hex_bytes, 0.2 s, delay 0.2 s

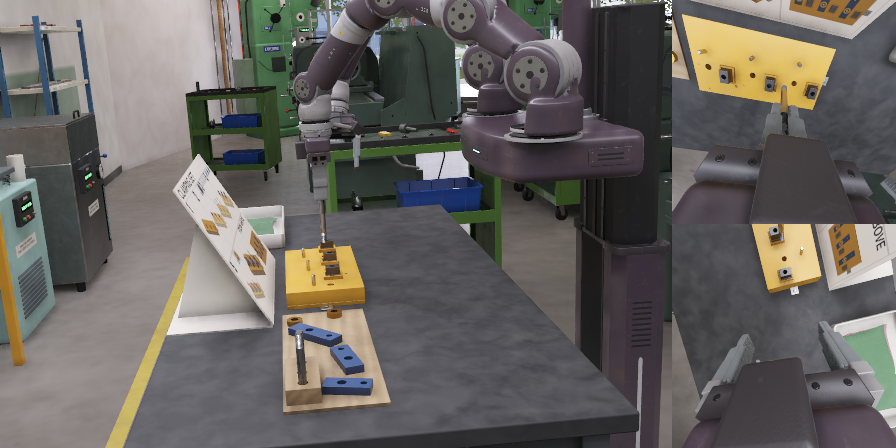R -22 303 1824, -6 87 -48, -100 -6 0, 94. L -53 326 1600, 1 100 -1, -7 1 100, 11. Base. Camera 506, -1 24 97, 100 6 0

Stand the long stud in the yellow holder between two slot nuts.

80080080080080080000980480A899800800800EE6800800800
